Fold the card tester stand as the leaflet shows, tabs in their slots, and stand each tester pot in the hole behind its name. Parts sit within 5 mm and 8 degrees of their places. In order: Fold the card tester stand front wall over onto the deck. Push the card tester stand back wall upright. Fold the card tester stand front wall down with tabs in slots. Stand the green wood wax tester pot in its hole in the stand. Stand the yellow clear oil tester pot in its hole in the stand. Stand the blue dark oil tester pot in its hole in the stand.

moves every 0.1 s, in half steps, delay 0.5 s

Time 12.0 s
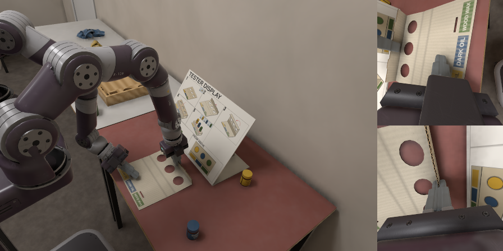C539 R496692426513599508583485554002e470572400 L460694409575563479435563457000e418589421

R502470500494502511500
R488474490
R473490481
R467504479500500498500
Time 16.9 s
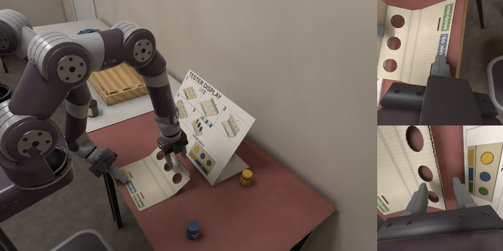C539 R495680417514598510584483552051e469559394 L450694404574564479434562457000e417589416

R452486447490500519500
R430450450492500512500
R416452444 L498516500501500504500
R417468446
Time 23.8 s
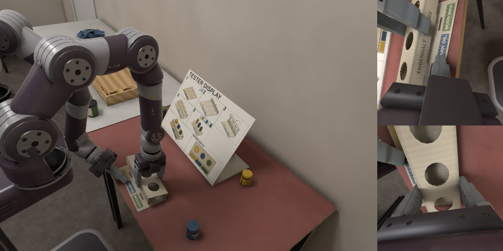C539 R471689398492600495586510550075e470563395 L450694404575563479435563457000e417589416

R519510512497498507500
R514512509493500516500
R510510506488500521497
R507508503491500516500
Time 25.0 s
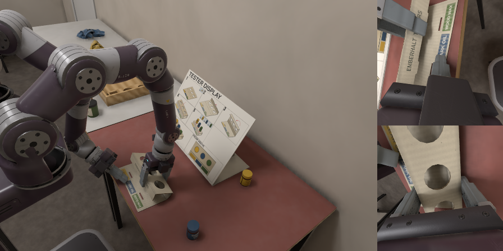C539 R475693400478597487583526549078e476570396 L450694404575563479435563457000e417589416

R558446532503500493500
R547472527501500496500
hold
R500500502500500500500
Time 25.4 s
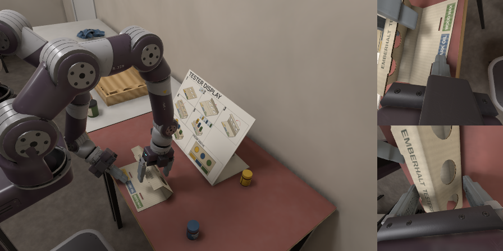C539 R475683400482598490585520549090e473559394 L450694404575563479435563457000e417589416

hold
hold
hold
hold
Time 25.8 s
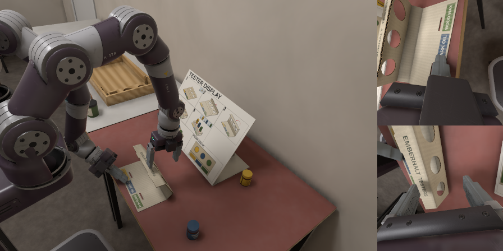C539 R484671405488599493586514550090e471550391 L450694404575563479435563457000e417589416

R498522498500500502497
R493544497498500502500
R481548490497500505500
R470542482495500507500
R468546482497500507500
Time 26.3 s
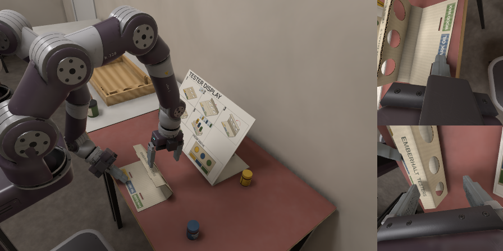C539 R484671406488599493586514550090e471550391 L450694404575563479435563457000e417589416

R472552484497498505500
R481560490497500505500
R488560492497500505500
R495540497499500504500
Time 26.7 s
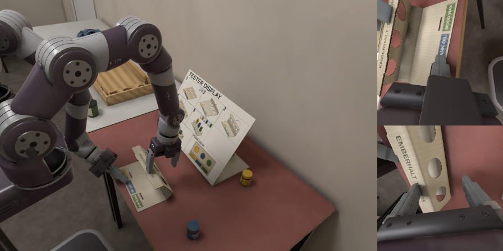C539 R481678404485598491585518549087e473556393 L450694404575563479435563457000e417589416

hold
hold
R502500502
R502500502500500498482
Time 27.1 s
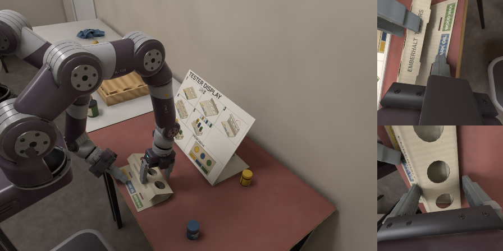C539 R476688401481597489584522549087e475565395 L450694404575563479435563457000e417589416

hold
hold
hold
R498500500
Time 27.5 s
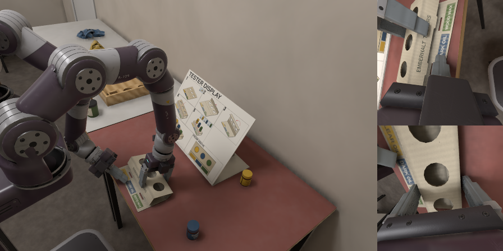C539 R475693400478597488584525549087e476570396 L450694404575563479435563457000e417589416

R490496494503500493492
R479492486506500490500
R467494480504500491500
R463498479503500495500
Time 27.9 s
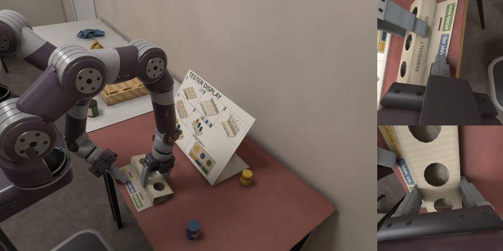C539 R475693400479597488584525549075e476570396 L450694404575563479435563457000e417589416

R472502484
R481504490497498503500
hold
hold
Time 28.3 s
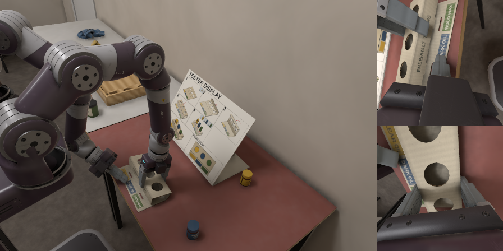C539 R473692399485598491585517549075e474567396 L450694404575563479435563457000e417589416

R482508492500498498500
R479510490505498493500
R479510490505498493500
R480510492503498495500
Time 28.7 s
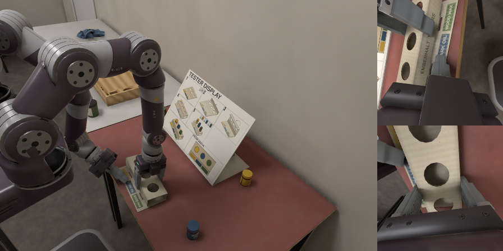C539 R471691398489599494586513549075e472565396 L450694404575563479435563457000e417589416

R480512492502498498500
R482514492502498498500
R491508498502498498500
R500504502500500500500
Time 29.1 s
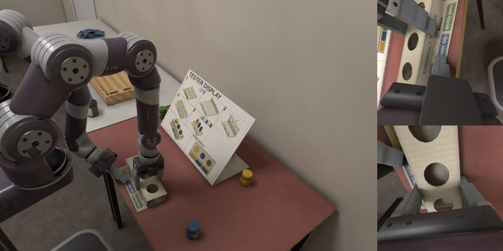C539 R471692397494600497587507550075e469565394 L450694404575563479435563457000e417589416

R502502502500500500500
hold
hold
R493504495498500502500
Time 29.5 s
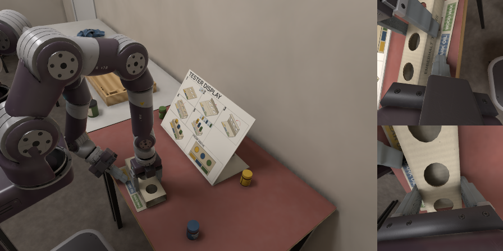C539 R470692397500600500587500550076e465566391 L450694404575563479435563458000e417589416

R486504491497500505500
R483504489
R483504489
R484506491498498502500
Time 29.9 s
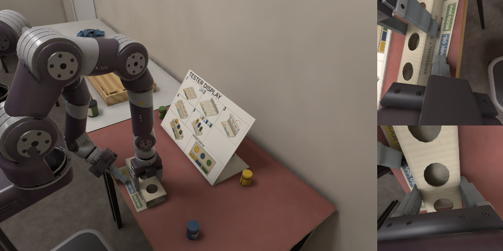C539 R471692397500600500587500550075e465566391 L450694404575563479435563457000e417589416

R482506492
R484506491498498502500
R484506491
hold
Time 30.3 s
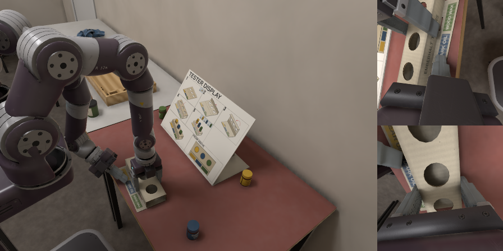C539 R470692397500600500587500549075e465566391 L450694404575563479435563457000e417589416

hold
R484504493495498507500
R484504493494496511500
R484502493494496510500
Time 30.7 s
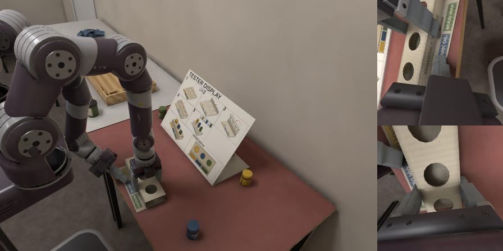C539 R470692397501600500587499549075e464566390 L450694404575563479435563457000e417589416

hold
hold
hold
hold
R482504492497496505500
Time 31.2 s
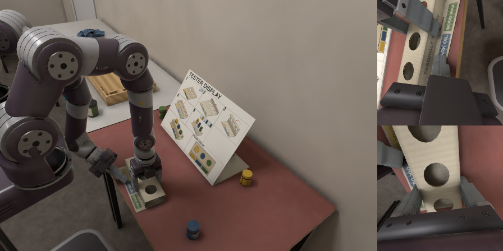C539 R470692397499600499588501548075e465565391 L450694404575563479435563457000e417589416

R482506492499496504500
R482506492498496502500
R482506492498496502500
R482506494498496502500
hold
